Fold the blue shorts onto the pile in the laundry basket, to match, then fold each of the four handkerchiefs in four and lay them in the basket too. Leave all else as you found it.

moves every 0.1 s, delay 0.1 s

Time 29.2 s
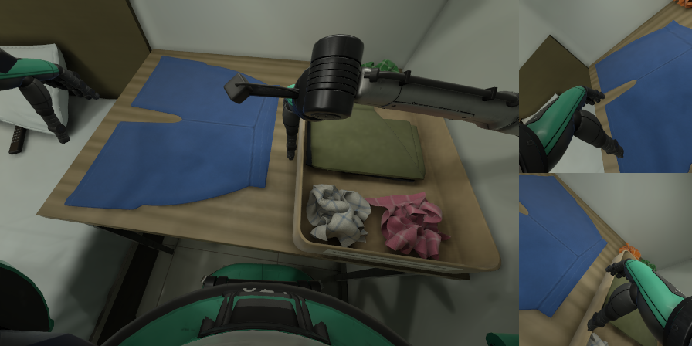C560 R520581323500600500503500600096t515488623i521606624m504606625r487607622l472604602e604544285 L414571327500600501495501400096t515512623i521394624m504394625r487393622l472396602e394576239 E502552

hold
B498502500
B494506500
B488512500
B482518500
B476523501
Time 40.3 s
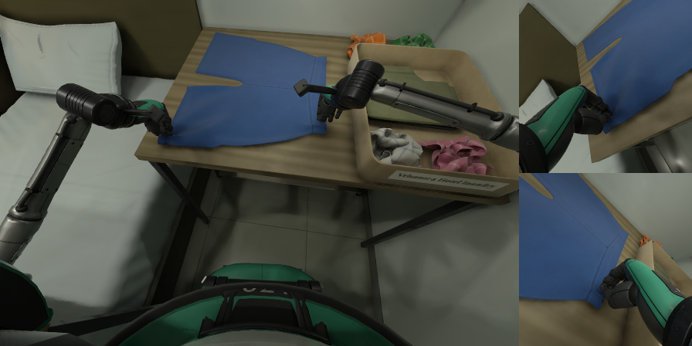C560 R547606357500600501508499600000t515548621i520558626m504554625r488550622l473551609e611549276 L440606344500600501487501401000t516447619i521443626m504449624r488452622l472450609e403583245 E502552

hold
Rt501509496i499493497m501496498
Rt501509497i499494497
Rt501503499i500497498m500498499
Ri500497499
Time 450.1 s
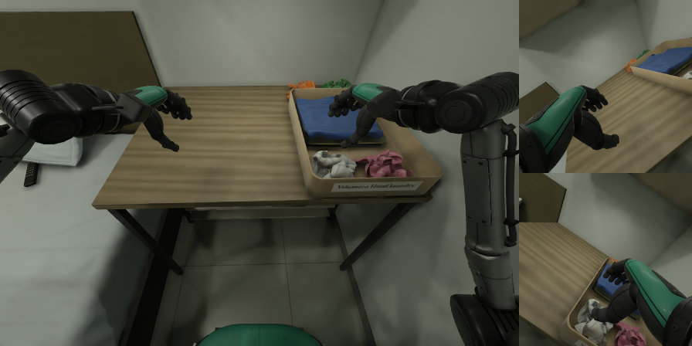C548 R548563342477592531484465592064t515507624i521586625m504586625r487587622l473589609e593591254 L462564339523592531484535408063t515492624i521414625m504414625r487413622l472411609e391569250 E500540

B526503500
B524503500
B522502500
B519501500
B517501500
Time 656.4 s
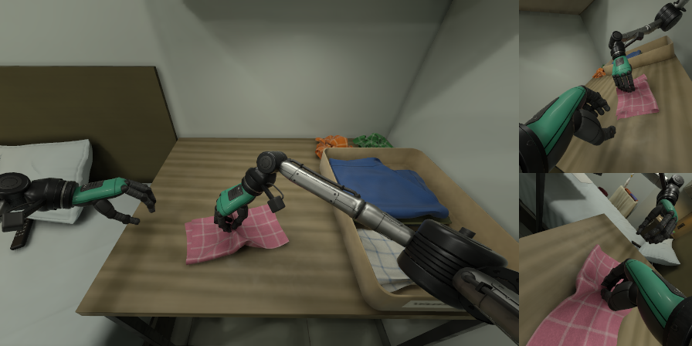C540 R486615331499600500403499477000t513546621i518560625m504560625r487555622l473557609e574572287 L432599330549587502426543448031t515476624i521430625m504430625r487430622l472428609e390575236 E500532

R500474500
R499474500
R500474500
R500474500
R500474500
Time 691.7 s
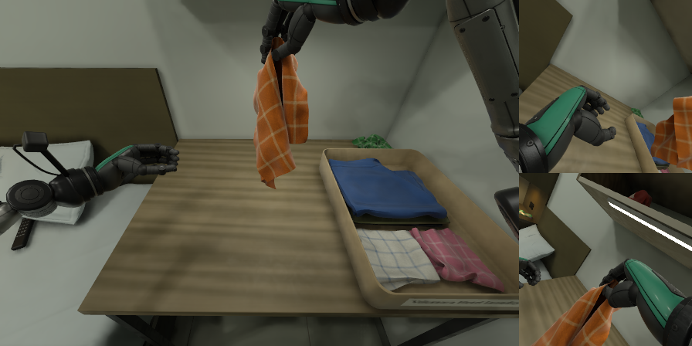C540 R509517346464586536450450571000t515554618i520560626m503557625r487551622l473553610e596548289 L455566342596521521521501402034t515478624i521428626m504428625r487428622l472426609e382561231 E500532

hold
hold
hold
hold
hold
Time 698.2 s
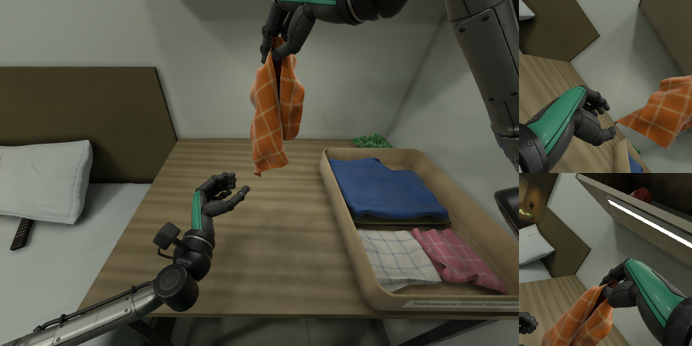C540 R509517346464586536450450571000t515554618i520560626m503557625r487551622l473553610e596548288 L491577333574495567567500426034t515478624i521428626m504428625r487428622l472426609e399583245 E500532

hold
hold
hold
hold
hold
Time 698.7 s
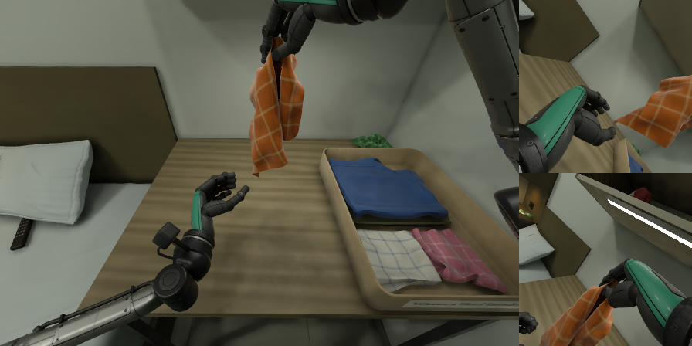C540 R509517346464586536450450571000t515554618i520560626m503557625r487551622l473553610e596548288 L491577333574495567567500426034t515478624i521428626m504428625r487428622l472426609e399583245 E500532

hold
hold
L504499504
L508499508
L510499510
L510499510
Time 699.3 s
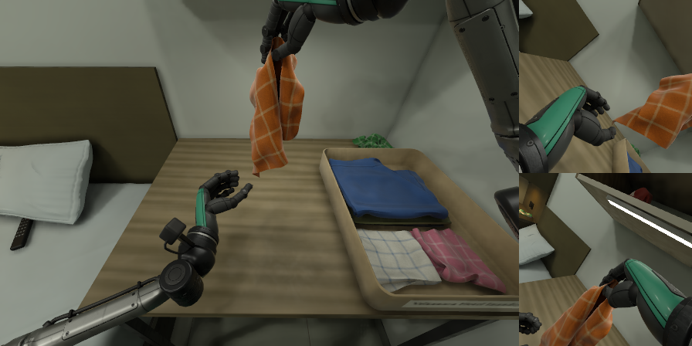C540 R509517346464586536450450571000t515554618i520560626m503557625r487551622l473553610e596548288 L494577336574495567567500426034t515478624i521428626m504428625r487428622l472426609e401584247 E500532

L510499510
L510498509
L509498509
L509499510
L510499510
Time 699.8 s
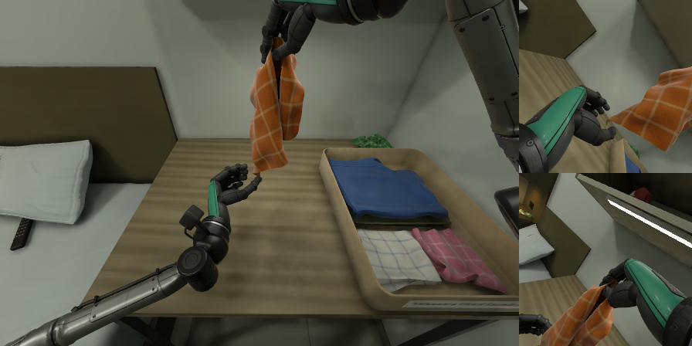C540 R509517346464586536450450571000t515554618i520560626m503557625r487551622l473553610e596548288 L499576341574495567567500426034t515478624i521428626m504428625r487428622l472426609e406587251 E500532

L509499509
L505499505
hold
L500499500
hold
Lt500497500i500503500m500502500r500503500l500502500
Lt501496499m500501500l500503500
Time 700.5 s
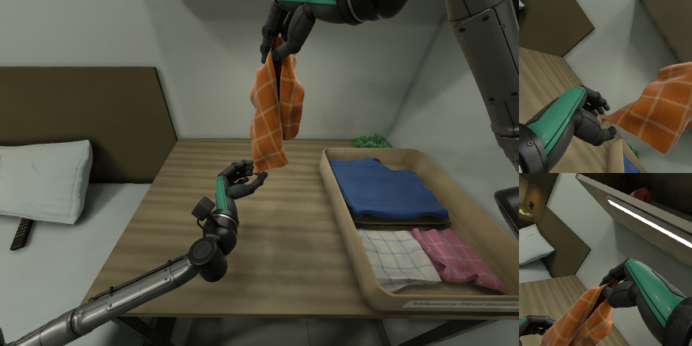C540 R509517346464586536450450571000t515554618i520560626m503557625r487551622l473553610e596548288 L502576344574495567567500426034t515478624i521428626m504428625r487428622l472426609e410589254 E500532

Lt501486497i500507498m501503499l500503500
Lt500499500i500501500m501500500
Lt500493499i500505499m500502500
Lt500505502i500498501m500501501
Lt500497500i500502500m500501500r500504500l500504500
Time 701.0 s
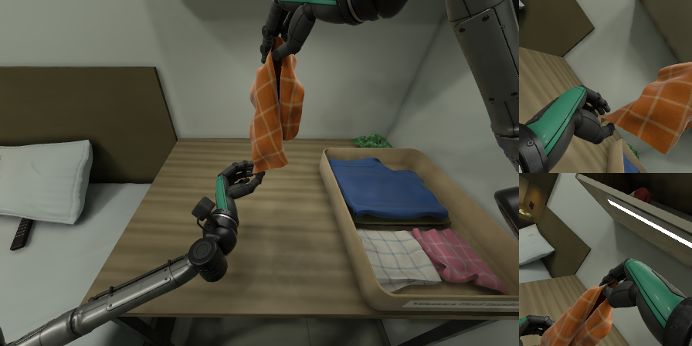C540 R509517346464586536450450571000t515554618i520560626m503557625r487551622l473553610e596548288 L502576344574495567567500426022t515470623i521434625m504431625r487431622l472429609e410589254 E500532

Lt501486496i500507498m500504499
Lt500499500i500502500m500504500
Lt500494499i500503500m500502500
Lt499508503i500497502m500500501
Lt500500501i500501500m500501500
Lt500503501i500501500m500502500r500503500l500503500
Li500501500m500501500r500504500l500504500
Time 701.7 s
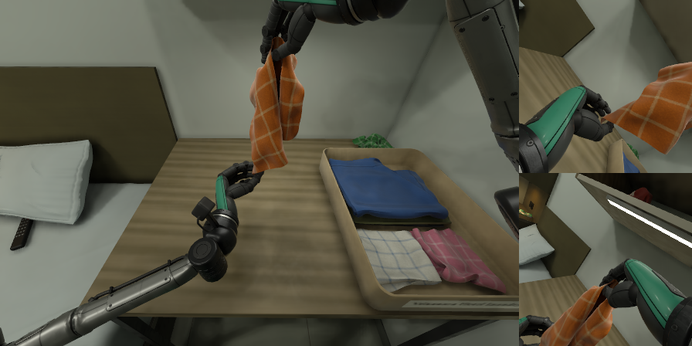C540 R509517346464586536450450571000t515554618i520560626m503557625r487551622l473553610e596548288 L502576344574495567567500426016t515467624i521437625m504435625r487435622l472433609e410589254 E500532

Lt500495499i500503500m500501500
Lt500500501i500501500m500502500
Lt500497499i500502499m500501499
Lt501490497i500505498m500504499
Lt500499500i500503500m500504500r500503500l500503500
Lt500499501r500505500l500506500
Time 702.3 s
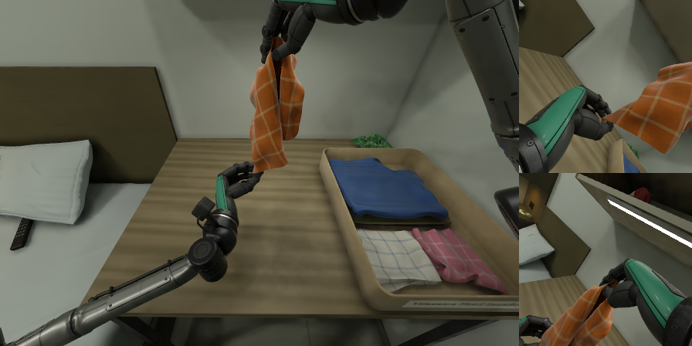C540 R509517346464586536450450571000t515554618i520560626m503557625r487551622l473553610e596548288 L502576344574495567567500426008t515463623i521441624m504438624r487439622l473437609e410589254 E500532

Lm500503501r500505500
Lt500498501i500503501m500504501r500505500l500506500
Lt500497500m500505500r500505500l500506500
Lt500496500i500504500m500505500r500505500l500506500
Lt500495500i500506499m500506499r500506500l500506500
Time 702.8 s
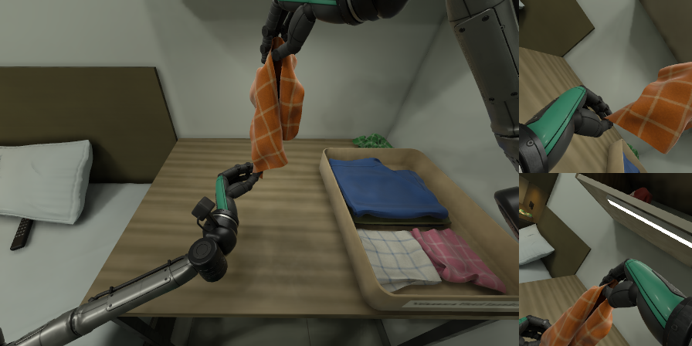C540 R509517346464586536450450571000t515554618i520560626m503557625r487551622l473553610e596548288 L502576344574495567567500426001t515461624i521444626m504444626r487446622l472445610e410589254 E500532

Li500506499m500505500r500506500
Lt500494499m500506499
Lt500498499i500507498m500506499
Lt500495498i499504499m500502499
Lt501480493i499511496m500505497
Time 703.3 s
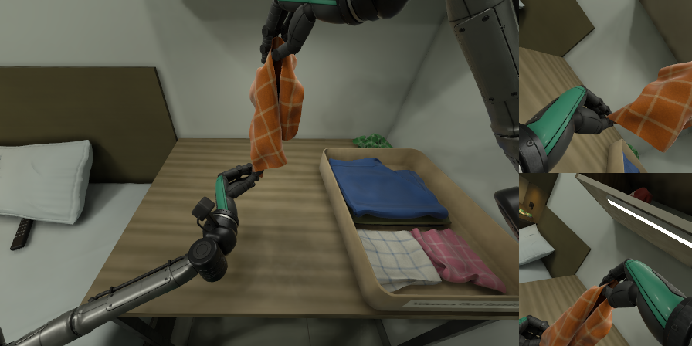C540 R509517346464586536450450571000t515554618i520560626m503557625r487551622l473553610e596548288 L502576344574495567567500426000t515462626i522447626m504449626r487453622l472451610e410589254 E500532

Lt503466484i498517492m501508494
Lt505459477i498522489m501511493
Lt505460478
Lt506463479
Lm502510495
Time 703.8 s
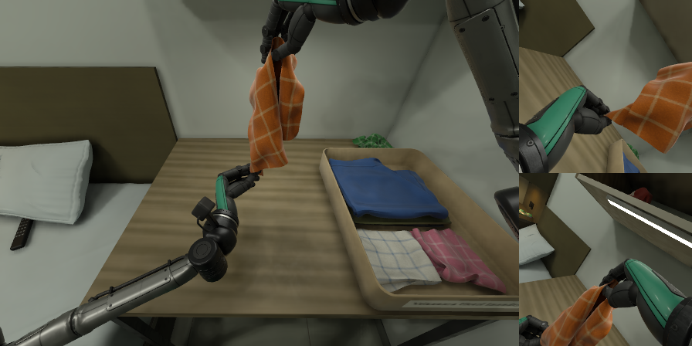C540 R509518346464586536450450571000t515554618i520560626m503557625r487551622l473553610e596548288 L502576344574495567567500426000t514456624i521447626m502450625r487453622l472451610e410589254 E500532

hold
hold
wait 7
Le499498503
Le494489512
Le490480520
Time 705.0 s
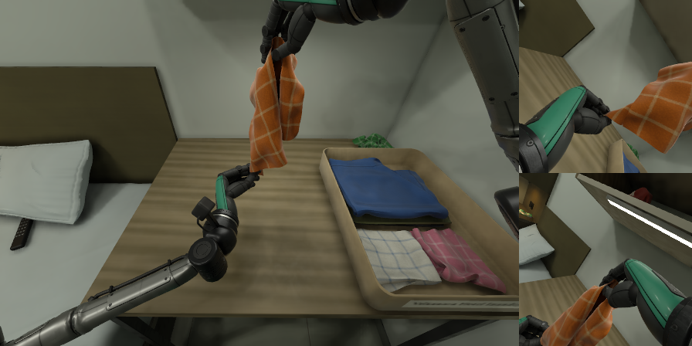C540 R509517346464586536450450571000t515554618i520560626m503557625r487551622l473553610e596547288 L502576344574495567567500426000t514456624i521447626m502450625r487453622l472451610e410588255 E500532

L500500500e490474524
Le492473524
Le493473523
L501500499e495473522
Le497472521
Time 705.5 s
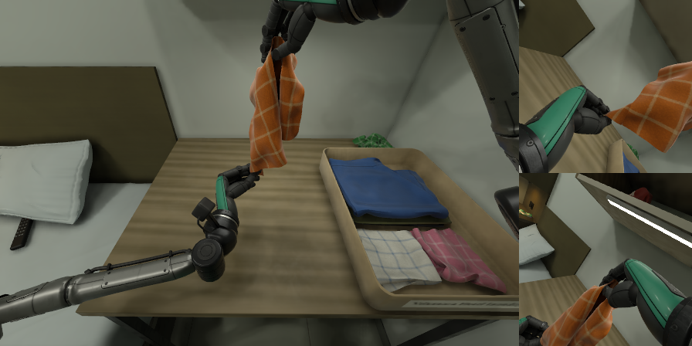C540 R509517346464586536450450571000t515554618i520560626m503557625r487551622l473553610e596547288 L502576344574494567567500426000t514456624i521447626m502450625r487453622l472451610e406576266 E500532

Le499472520
Le501472520
Le503471520
Le505470519
Le507470518
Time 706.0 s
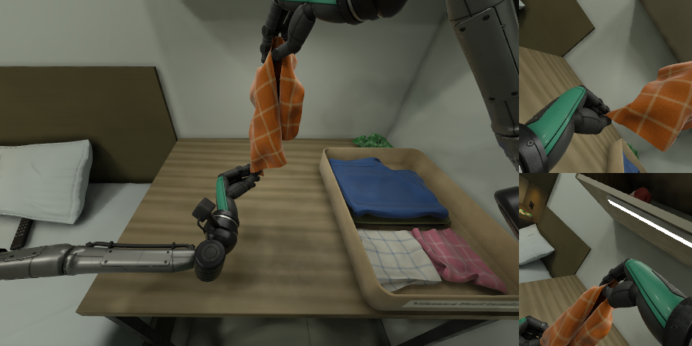C540 R509517346464586536450450571000t515554618i520560626m503557625r487551622l473553610e596548288 L502576344574494567567501426000t514456624i521447626m502450625r487453622l472451610e406561277 E500532

L500500500499500500500e510469518
L500500500499501501500e509469516
R501500500 L496493501499503505500e498469506
R503501500499500500500 L490485502498506510500
R503501499499501500500 L487480503498507512500
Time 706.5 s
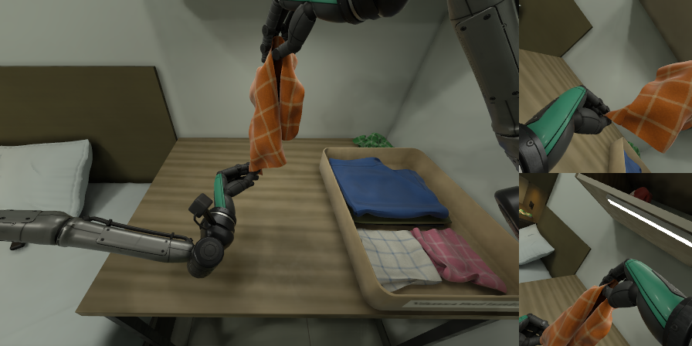C540 R510517346464586535450450571000t515554618i520560626m503557625r487551622l473553610e596548288 L500574344576498565565503424000t514456624i521447626m502450625r487453622l472451610e408545284 E500532

R503501498499501500500 L487481502498508513500
R503501499 L487481503498508513500
R504501500499500501500 L488481503498508512500
R504502500 L489481502498507512500t506465480e483475480
R503501499499501500500 L490482502498507512500e490461484
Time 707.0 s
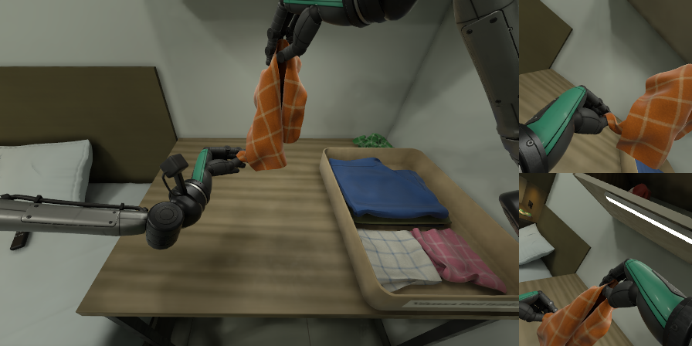C540 R512518346463587534451451572000t515554618i520560626m503557625r487551622l473553610e597548287 L494565345582519554552512416000t514456624i521447626m502450625r487453622l472451610e396532275 E500532

R503501499e500498500 L494484500498508510500e507440492
L492487502498506509500e520430494
R503501500499500500500 L489488504499504508500e512451489
R503501500 L490490504500503506500e498482487
R502501499499501500500 L494495502500502503500
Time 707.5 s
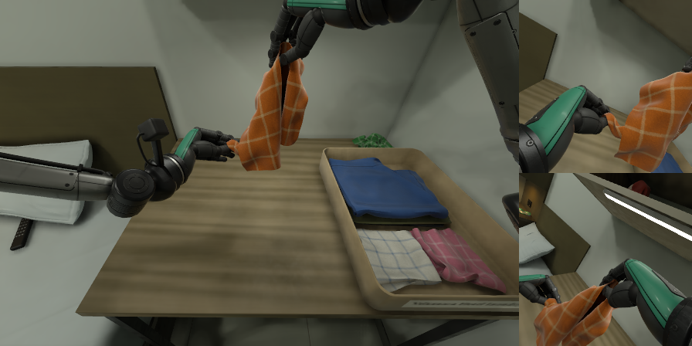C540 R513519346464587533452452573000t515554618i520560626m503557625r487551622l473553610e598548287 L489558346583534544540518410000t513455624i521447626m502450625r487453622l472451610e398506268 E500532

R501501499
R502500500
hold
hold
hold
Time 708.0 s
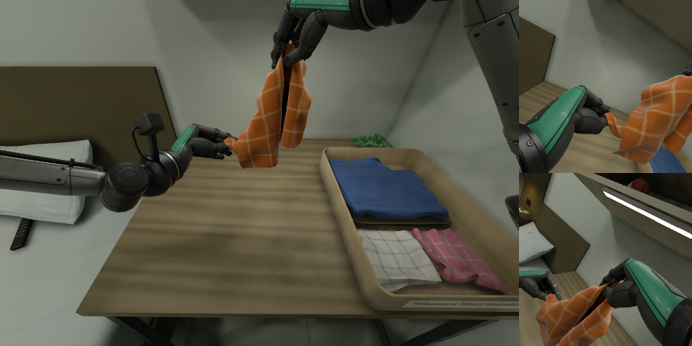C540 R514520346464587533453453574000t515554618i520560626m503557625r487551622l473553610e599549286 L488558346583535543539518410000t513455624i521447626m502450625r487453622l472451610e397505267 E500532

hold
hold
hold
hold
hold
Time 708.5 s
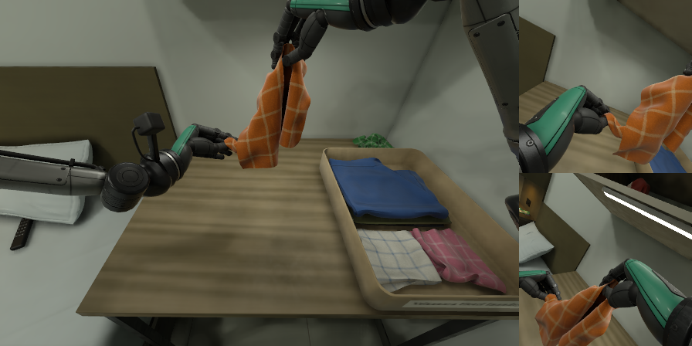C540 R514520346464587533452453574000t515554618i520560626m503557625r487551622l473553610e599549286 L488558346583535543539518410000t513455624i521447626m502450625r487453622l472451610e397505267 E500532

hold
hold
hold
hold
hold
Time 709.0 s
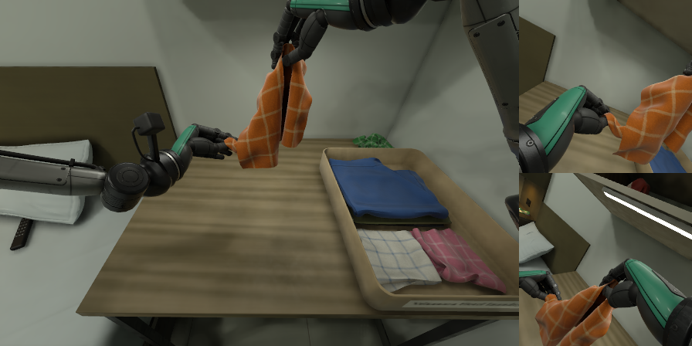C540 R514520346464587533452453574000t515554618i520560626m503557625r487551622l473553610e599549286 L489558346583535543539518410000t513455624i521447626m502450625r487453622l472451610e397505267 E500532

hold
R501500500499500501500 L499496501501505502500
R502501500 L497493503502510504500e487510489
R503502499499500501500 L496492504502513505500
R503502499499500501500 L495492504502513505500
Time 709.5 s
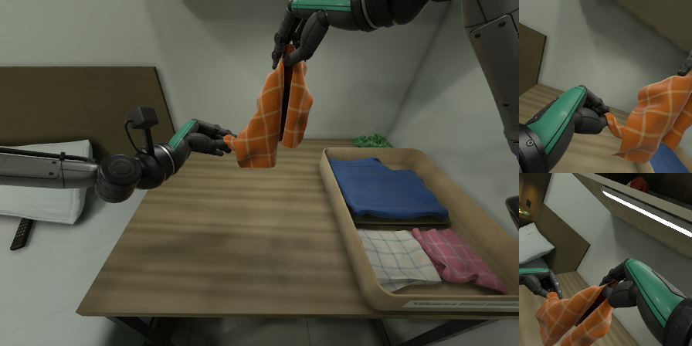C540 R514520346463587532453453575000t515554618i520560626m503557625r487551622l473553610e599549286 L488556347586537536530521407000t513455624i521447626m502450625r487453622l472451610e394507265 E500532

R503501500498500501500 L496491505502513504500
R504501500 L496492505502513504500
R504501500498500501500 L497492504502513505500
R503502500 L496491504502512506500
R503502500499501501500 L494486503503508508500
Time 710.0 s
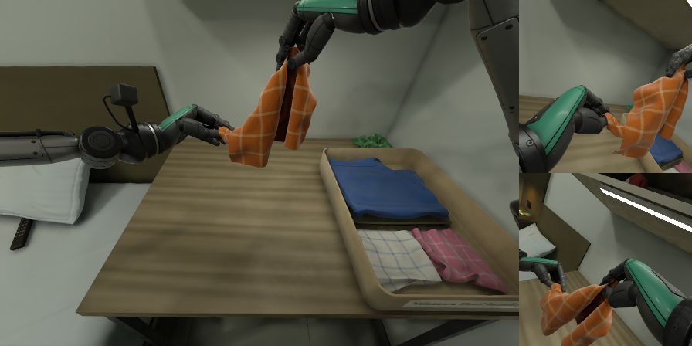C540 R516521345462588529454454576000t515554618i520560626m503557625r487551622l473553610e600550285 L487552348588544516504526403000t513455623i521447626m502450625r487453622l472451610e389515260 E500532

R503502499499501500500 L494480502505503511500
R504502499 L495475501507502513500
R505502499499500501500 L496475501507501513500
R504503500498500501500 L495476501507501513500
R503503500 L495475501507501513500
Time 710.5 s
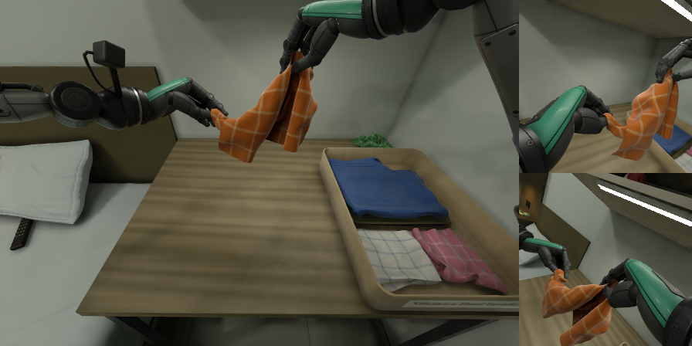C540 R518522345461588528455455577000t515554618i520560626m503557625r487551622l473553610e601551284 L483542350578560516493535407000t513455623i521447626m502450625r487453622l472451610e390506257 E500532

R502503500499501500500 L494476501507501514500
R503502499499501501500 L495476501507501514500e507481491
R504502499 L495476501506502514500e504488492
R503503500498500500500 L495476501506501513500e503491493
R503503500498500500500 L495477501507501513500e502493494
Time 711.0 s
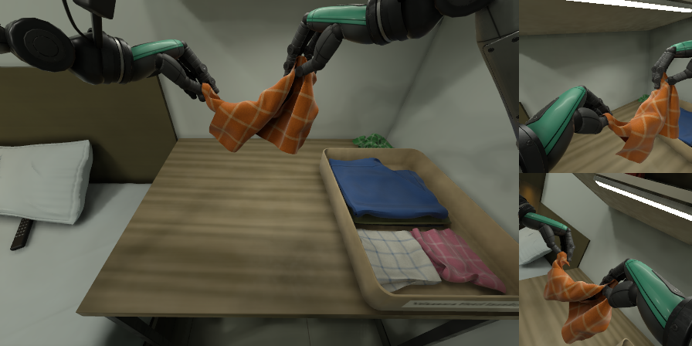C540 R519524345460588526456457579000t515554618i520560626m503557625r487551622l473553610e603552283 L480530350562575522481542411000t513455623i521447626m502450625r487453622l472451610e394495252 E500532

R503502500 L495476501507502513500e501496496
R504502500499501501500 L495476501506502513500e501498498
R503503499 L496476500507501513500e500500500
R503502499499500500500 L496476501507501513500e500500501
R503502500499500500500 L496479500506501513500e501500502
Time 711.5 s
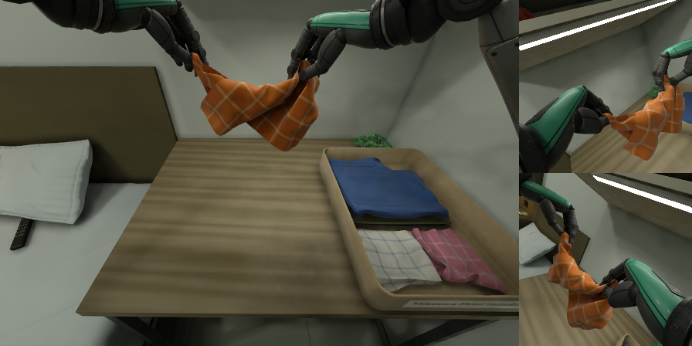C540 R521526345460588524457458580000t515554618i520560626m503557625r487551622l473553610e604553282 L477518351543585531468547418000t513454623i521447626m502450625r487453622l472451610e395493250 E500532

L497487500504501508500e501500501
hold
hold
hold
hold
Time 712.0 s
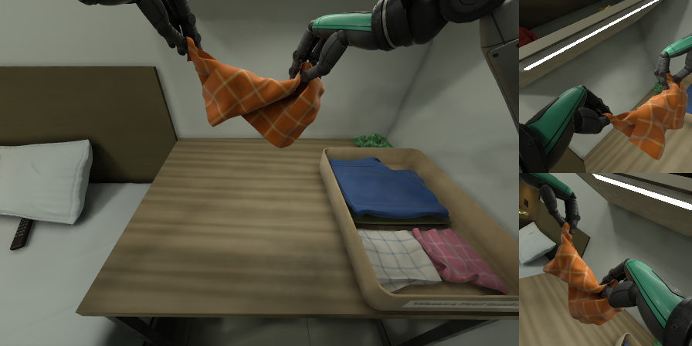C540 R522526345460589523457459580000t515554618i520560626m503557625r487551622l473553610e604553281 L475513351535587535463547420000t513454623i521447626m502450625r487453622l472451610e395492251 E500532

hold
hold
L501500500
hold
hold
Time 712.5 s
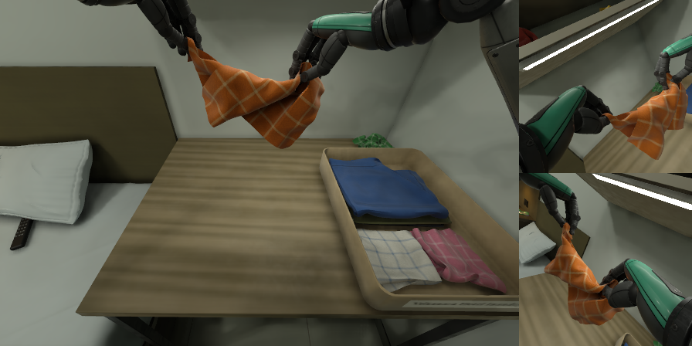C540 R522526345460589523457459580000t515554618i520560626m503557625r487551622l473553610e604553281 L475513351535587535463547420000t513454623i521447626m502450625r487453622l472451610e395492251 E500532

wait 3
Rt504519489
Rt503511494i500481492m501492496r500502500l500502500
R501499499t501495502i500491497m501498499r500505500l500505500
Rt500483506i500498499m501501500r500508500l500506500
Rt499481506m501502500l500505500
R500500500t499480506l500504500
Rt500490502i500501500m500502500r500502500l500504500
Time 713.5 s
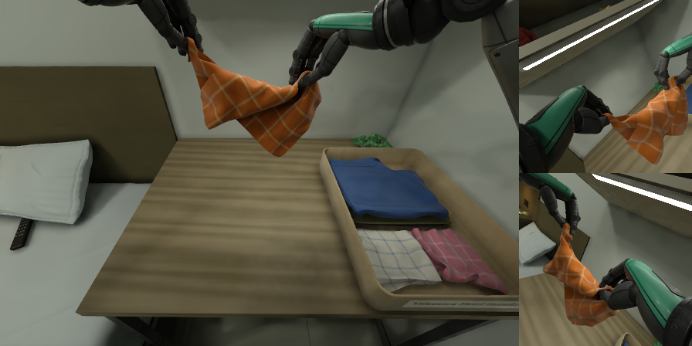C540 R522526345460589524457459580002t515541623i521558626m504558625r487558621l473558610e604553281 L475513351535587535463547420000t513454623i521447626m502450625r487453622l472451610e395492251 E500532

Rt500494500i500505500m500505500r500505500l500506500
Rt500498499m500504500
hold
hold
hold
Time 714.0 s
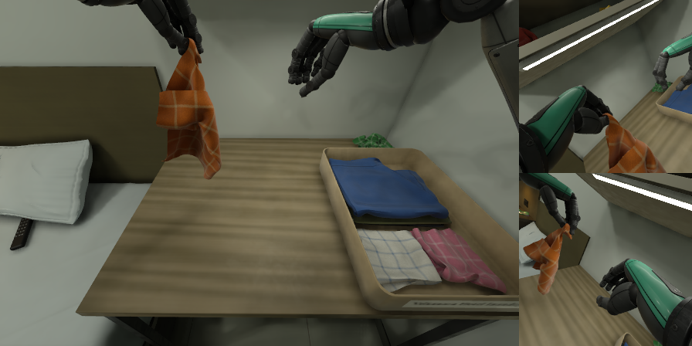C540 R522526345460589523457459580017t515530624i521562625m504563625r487563622l473565610e604553281 L475513351535587535463547420000t513454623i521447626m502450625r487453622l472451610e395492251 E500532

Rt500498500i500503500m500503500r500502500l500503500
R501499500t500496500i500504500m500505500r500504500l500504500
Ri500504500m500504500
hold
Rt500498500i500502500m500502500r500502500l500502500
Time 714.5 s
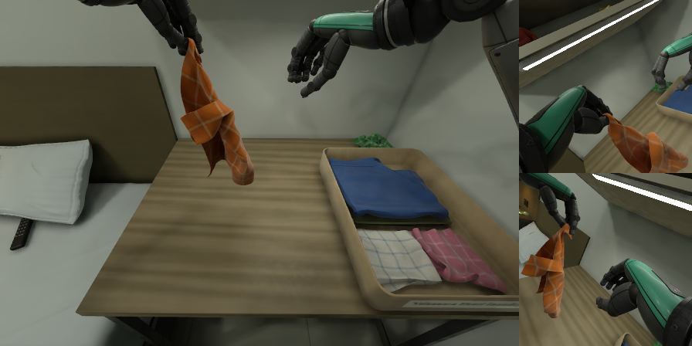C540 R522526345460589523457459580024t515527624i521566625m504567625r487567622l473569610e604553281 L475513351535587535463547420000t513454623i521447626m502450625r487453622l472451610e395492251 E500532

Rt500495500i500505500m500504500r500505500l500505500
R500499499i500504500m500504500
Rr500503500
hold
hold
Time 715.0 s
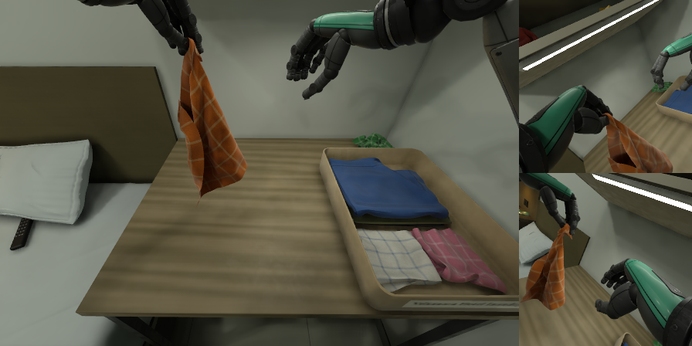C540 R522526345460589523457459580034t515522624i521571625m504571625r487572622l473574610e604553281 L475513351535587535463547420000t513454623i521447626m502450625r487453622l472451610e395492251 E500532

R501500500499500501500
R506501501496501504500
R512502502493502507500i500501500m500501500r500501500l500501500
R515502502491502509500
R515503501491501509500t500499500
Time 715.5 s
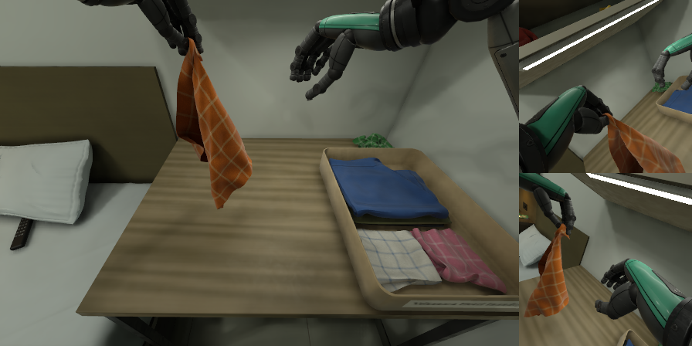C540 R524526345455587519460461583035t515522624i521571625m504571625r487572622l473574610e605554280 L475513351536587535463547420000t513454623i521447626m502450625r487453622l472451610e395492251 E500532

R514503501491501509500
R513505502491502509500
R507512502492503511500
R501521501493504513500
R498525501493505513500
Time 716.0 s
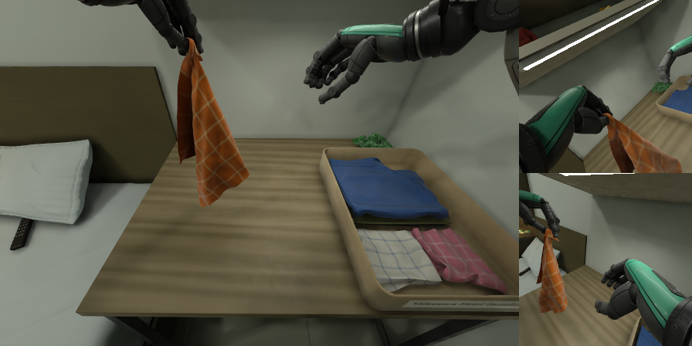C540 R530529346441580507469469590036t514521624i521572626m504572625r487573622l473575610e608558276 L475513351536587535463547420000t513454623i521447626m502450625r487453622l472451610e395492251 E500532

R498525501493505513500
R498526501493504514500
R497526501494504514500
R497526501494505514500
R497526500493505514500t501500500r500499500
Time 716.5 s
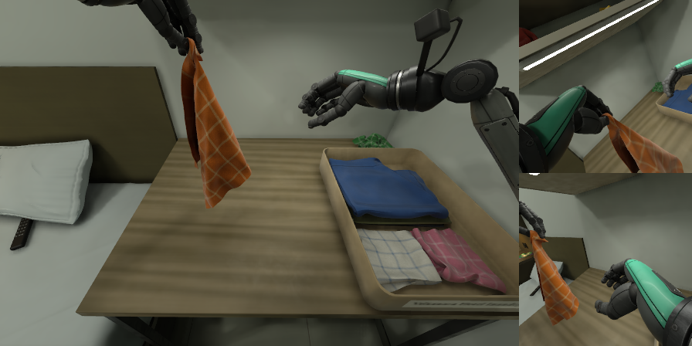C540 R529542347423563504484475596036t514521624i521572626m504572625r487573622l473575610e609570266 L475513351536587535463547420000t513454623i521447626m502450625r487453622l472451610e395492251 E500532

R497526500493504514500
R497526501493504514500
R497526501493505514500
R497526500493505513500t500501500i500499500l500499500
R497526500493504513500m500499500
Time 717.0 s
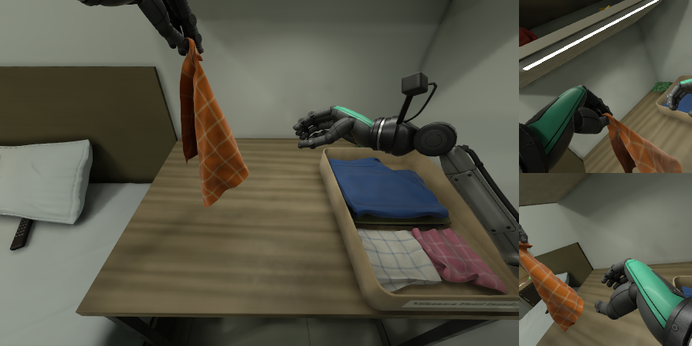C540 R527555347409542504498486599036t515521624i521572626m504572625r487572622l473575610e607581256 L475513351536587535463547420000t513454623i521447626m502450625r487453622l472451610e395492251 E500532

R497526500494504514500
R496526500494505514500
R497525501493505513500
R498516500496503508500
hold
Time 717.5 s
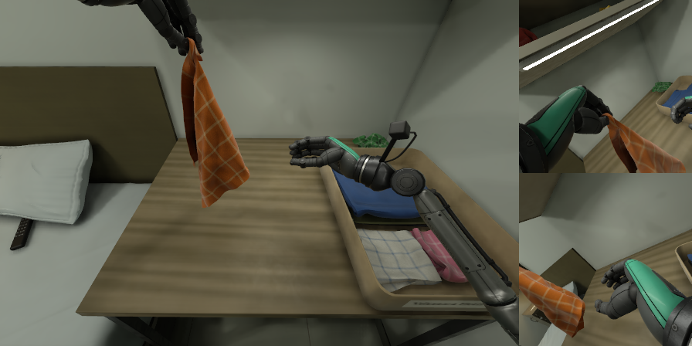C540 R525568348402519508508499600034t515522624i521571625m504571625r487572622l473574610e602591246 L475513351535587535463547420000t513454623i521447626m502450625r487453622l472451610e395492251 E500532

R500500500500500500500
hold
hold
Le498504502
Le494513507
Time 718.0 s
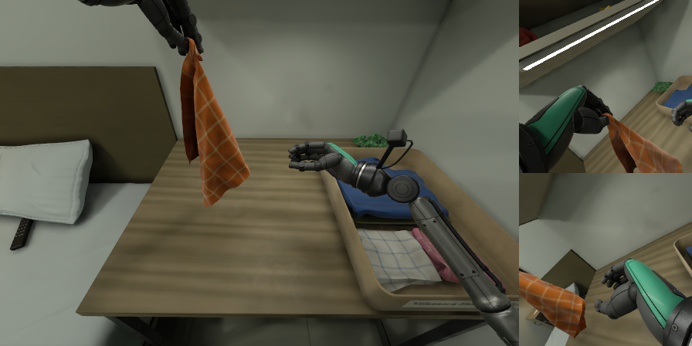C540 R525569348402517509509500600034t515522624i521571625m504571625r487572622l473574610e601592245 L475513351535587535463547420000t513454623i521447626m502450625r487453622l472451610e395492251 E500532

Le491521511
Le491524513
Le492525513
Le494524513
Le496523513
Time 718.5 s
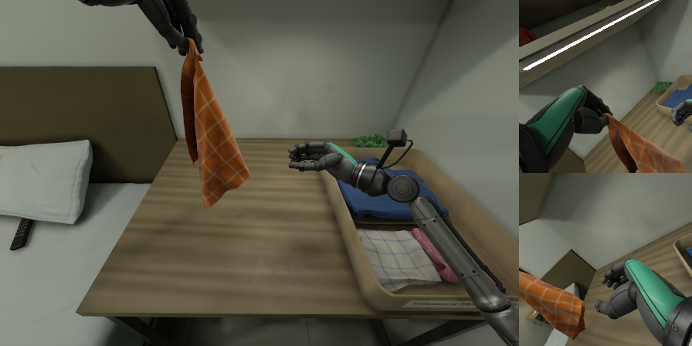C540 R525569348402517509509500600034t515522624i521571625m504571625r487572622l473574610e601592245 L476513351535587535463547420000t513454623i521447626m502450625r487453622l472451610e392502256 E500532

Le497522512
Le498521511
Le499523512
Le500523512
Le501522512
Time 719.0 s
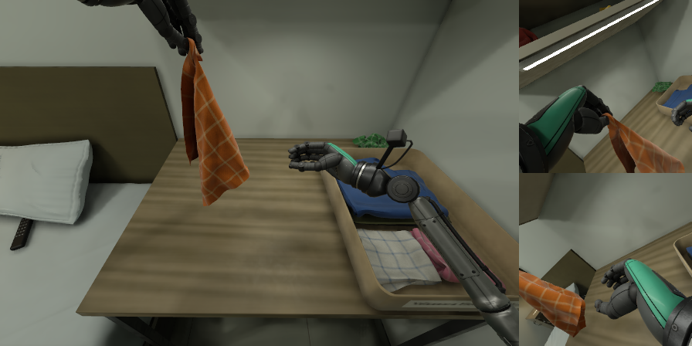C540 R525569348402517509509500600034t515522624i521571625m504571625r487572622l473574610e601592245 L475513351535587535463547420000t513454623i521447626m502450625r487453622l472451610e390514263 E500532

Re500500500 Le503522513
Le505522513
Le506525514
L500499500e508524514
Le510526515
